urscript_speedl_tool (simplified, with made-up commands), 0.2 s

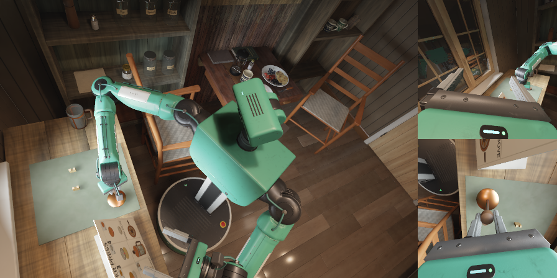R -176 1122 366, -1 100 -1, -76 -2 -65, 28. L 32 696 74, -94 7 34, 34 40 85, 110. Base. Camera 1311, 20 83 52, 97 -24 0

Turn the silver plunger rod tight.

right: speedl(in_tool([-0.001, 0.004, 0.001, 0.01, -0.03, -1.89]), a=5)
right: rq_move(161)
left: speedl(in_tool([0.000, 0.000, 0.000, 0.00, 0.00, 0.00]), a=5)
left: rq_move(0)
set_base([0.000, 0.000, 0.00])
